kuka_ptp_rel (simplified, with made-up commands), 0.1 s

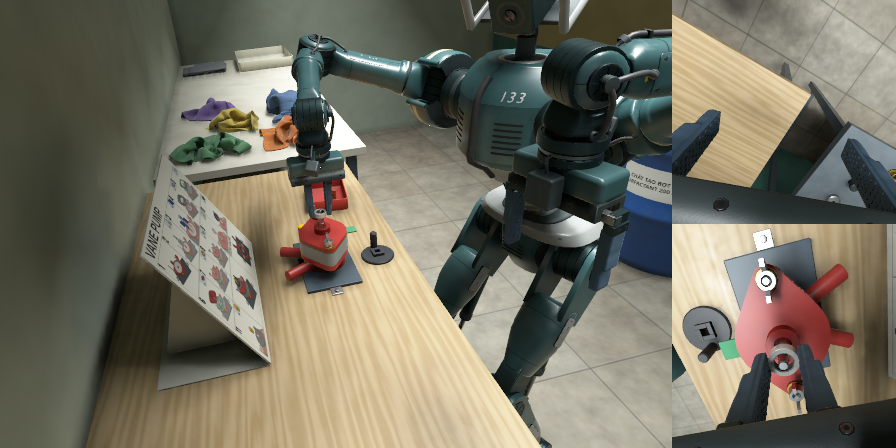R joints 112 35 -111 103 -74 79 -10, 449 -139 140, 0 -1 -100, 96 -29 0, 26. L joints -17 125 26 97 124 -92 21, 406 389 290, 0 0 -100, 0 100 0, 110. Torso joints 351. Base. Camera 850 689 624, -41 -77 -49, -86 50 -8

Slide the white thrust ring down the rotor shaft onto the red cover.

R: PTP_REL {A1 -0.26, A2 -0.04, A3 -0.12, A4 -0.01, A5 -0.24, A6 -0.23, A7 0.04}
R: GRIP(15.9)
